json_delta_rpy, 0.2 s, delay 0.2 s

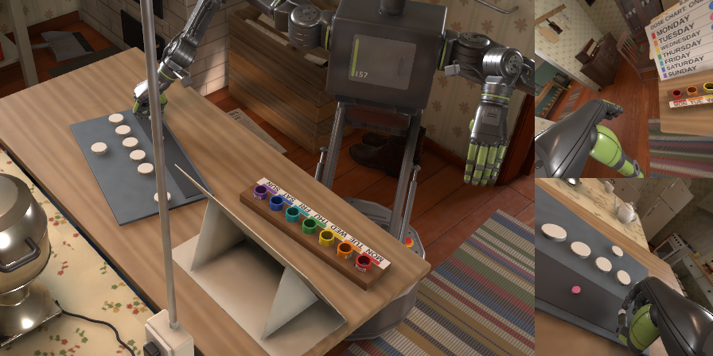R 195 -640 21, 2 -4 -100, 61 -79 4, 1, tips 18 34 107, 18 56 108, 6 44 67, -10 41 60, -21 40 54. L 436 246 285, 0 0 -100, -100 0 0, 96, tips 15 12 123, 21 -106 124, 4 -106 125, -13 -107 122, -28 -104 102. Base. Camera 1689 77 1262, -72 -17 -67, -26 96 4

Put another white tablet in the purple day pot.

{"right": {"position": {"x": 16.6, "y": 22.5, "z": 20.4}, "rotation": {"roll": 0.2, "pitch": 0.1, "yaw": 1.6}, "grip": 0.00}}
